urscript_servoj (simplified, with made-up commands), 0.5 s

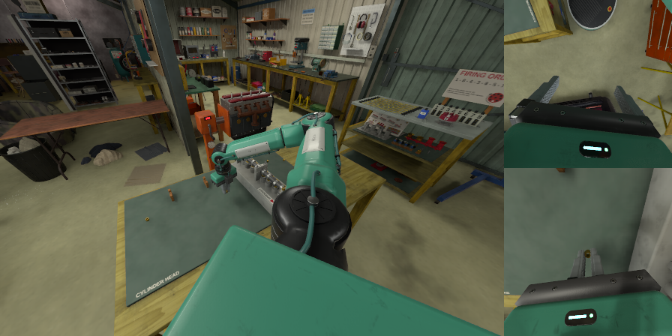R joints 87 88 -108 108 -97 70 43, 437 -545 85, 1 -1 -100, -37 -93 0, 11. L joints 160 56 -116 111 -43 109 -91, 378 297 574, -1 0 -100, -57 82 1, 110. Torso joints 727. Base. Head -66 38. Camera 90 -79 670, 32 -71 -62, -91 -41 0
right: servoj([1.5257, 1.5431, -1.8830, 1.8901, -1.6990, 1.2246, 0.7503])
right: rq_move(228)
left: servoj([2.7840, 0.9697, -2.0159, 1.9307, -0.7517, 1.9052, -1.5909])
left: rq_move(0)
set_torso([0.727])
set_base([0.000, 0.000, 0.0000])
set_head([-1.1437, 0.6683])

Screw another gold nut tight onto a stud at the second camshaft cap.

right: servoj([1.7693, 1.7384, -1.8406, 1.9278, -1.6348, 1.5054, 0.2226])
right: rq_move(255)
left: servoj([2.7857, 0.9698, -2.0197, 1.9320, -0.7521, 1.9028, -1.5923])
set_head([-1.1421, 0.6681])
